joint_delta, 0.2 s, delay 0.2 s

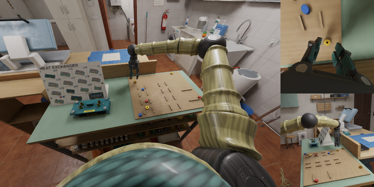R joints 110 39 64 90 -74 -77 -102, 828 -218 90, -1 0 -100, 54 84 0, 44. Torso joints 607. Base. Head -19 46. Camera 127 -27 597, 66 -23 -71, -33 -94 0

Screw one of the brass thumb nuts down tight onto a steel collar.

R473498495497482524502493 B500500500
